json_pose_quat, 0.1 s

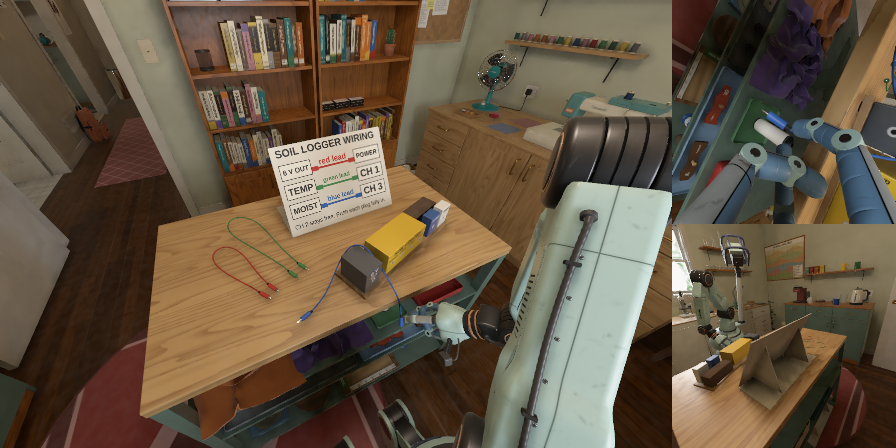R 234 -180 769, 65 32 -69, 75 -11 66, 28, tips 0 28 102, 16 9 147, -16 9 147. Base. Camera 54 168 1413, 65 -38 -66, -51 -86 0
{"arm": {"position": [0.234, -0.180, 0.769], "rotation": [0.129, 0.644, 0.655, 0.374], "gripper": 0.028, "thumb": [0.000, 0.028, 0.102], "index": [0.016, 0.009, 0.147], "middle": [-0.016, 0.009, 0.147]}, "base": [0.000, 0.000, 0.000]}

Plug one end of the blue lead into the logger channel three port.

{"arm": {"position": [0.237, -0.180, 0.766], "rotation": [0.123, 0.642, 0.658, 0.374]}}
